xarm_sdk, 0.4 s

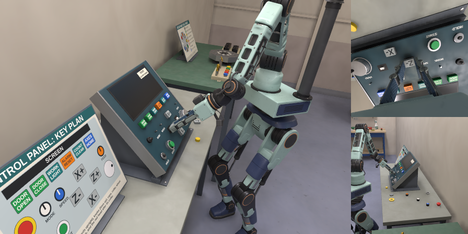R 557 103 933, 54 -45 -71, 64 77 0, 31. Base. Camera 991 962 1480, -39 -79 -47, -91 40 9
arm.set_servo_cartesian([557.3, 103.1, 933.1, 179.8, 44.7, 140.0])
arm.set_gripper_position(193)
base.move(0.0, 0.0, 0.0)

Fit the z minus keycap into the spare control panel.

arm.set_servo_cartesian([563.4, 98.0, 925.6, 179.8, 44.7, 139.9])
arm.set_gripper_position(133)
base.move(0.0, 0.1, 0.0)
